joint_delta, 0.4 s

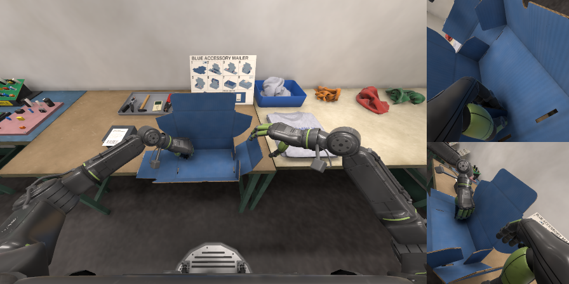R joints 17 50 -10 121 81 -58 -21, 446 -179 176, 26 34 -90, 54 72 43, 78, tips 15 0 124, 21 94 125, 4 93 125, -13 94 122, -27 91 108. L joints 48 40 -58 90 77 -55 -53, 517 128 18, 27 2 -96, -11 99 -1, 0, tips 16 -37 124, 20 -51 124, 5 -46 123, -12 -48 120, -28 -50 108. Torso joints 416. Base. Head 0 48. Camera 98 -1 583, 67 0 -74, 0 -100 0

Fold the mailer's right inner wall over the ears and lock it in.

R410529578522502533504502t500499500i500501500m500501500r500501500l499503498 L491494493487501505489500t502471486i500512495m500504498r500500500l500501500 B500500500
